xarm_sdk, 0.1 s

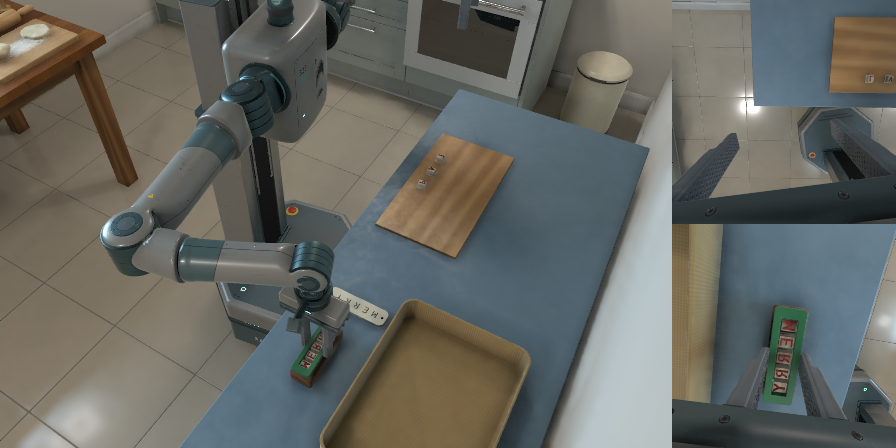R 399 -619 852, -1 0 -100, -99 13 1, 41. L 448 341 1113, 0 0 -100, 0 -100 0, 128. Base. Camera 678 -1167 1890, -26 62 -74, 93 37 -1
right.set_servo_cartesian([399.1, -619.3, 852.2, 179.7, 0.0, -97.6])
right.set_gripper_position(270)
left.set_servo_cartesian([448.0, 341.2, 1112.6, -180.0, 0.1, 0.1])
left.set_gripper_position(850)
base.move(0.0, 0.0, 0.0)

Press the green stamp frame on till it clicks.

right.set_servo_cartesian([399.6, -619.1, 846.9, 179.8, 0.0, -97.6])
right.set_gripper_position(204)
left.set_servo_cartesian([447.9, 341.4, 1112.6, -180.0, 0.1, 0.1])
base.move(0.0, 0.1, 0.0)
